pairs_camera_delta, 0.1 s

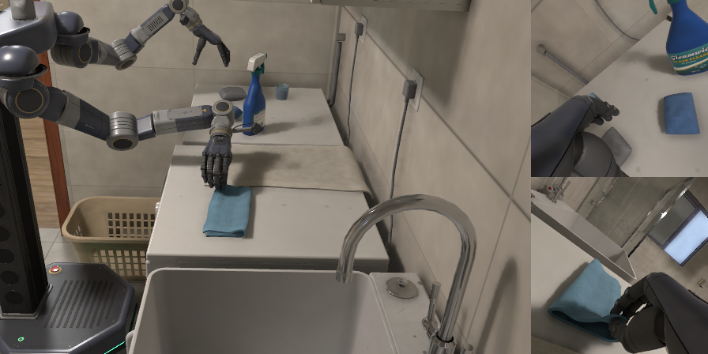R -120 21 1454, -5 100 -1, 1 -1 -100, 0, tips 16 43 122, 21 59 125, 4 57 124, -13 55 122, -28 57 109. L -205 -426 1969, -5 88 47, -100 -3 -6, 96, tips 15 12 123, 21 -106 124, 4 -106 125, -13 -107 122, -28 -104 102. Camera 744, 5 -88 -47

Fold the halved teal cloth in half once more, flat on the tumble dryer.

R: position x=+0 y=-1 z=+0 grip=+14 thumb thumb_x=-1 thumb_y=-12 thumb_z=+2 index index_x=+0 index_y=+3 index_z=+0 middle middle_x=+0 middle_y=+5 middle_z=+1 ring ring_x=+0 ring_y=+8 ring_z=+0 little little_x=+0 little_y=+7 little_z=+0 | L: position x=+0 y=+0 z=+0 rotation rx=+0.1 ry=+0.0 rz=+0.0
